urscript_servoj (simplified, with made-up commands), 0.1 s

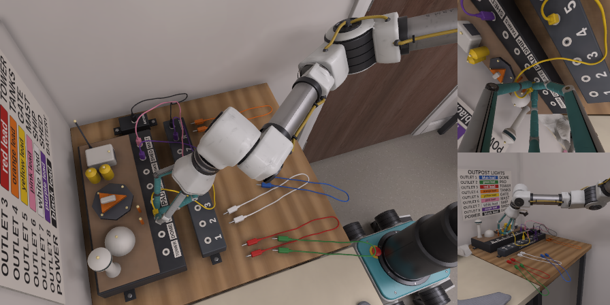R joints 53 34 -60 82 37 -68 -73, 784 -251 87, 52 -1 -85, -37 90 -24, 3, tips 0 -10 198, 1 1 197, -9 7 199. Torso joints 422. Base. Camera 756 39 802, -20 -47 -86, -95 32 5
servoj([0.9192, 0.5990, -1.0391, 1.4309, 0.6475, -1.1882, -1.2797])
rq_move(250)
set_thumb([0.000, -0.010, 0.198])
set_index([0.001, 0.001, 0.197])
set_middle([-0.009, 0.007, 0.199])
set_torso([0.422])
set_base([0.000, 0.000, 0.0000])

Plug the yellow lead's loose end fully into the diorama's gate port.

servoj([0.9129, 0.5957, -1.0420, 1.4219, 0.6422, -1.1771, -1.2799])
rq_move(255)
set_thumb([0.000, -0.003, 0.196])
set_index([-0.005, -0.003, 0.195])
set_middle([0.001, -0.001, 0.195])
set_base([0.000, 0.000, -0.0002])
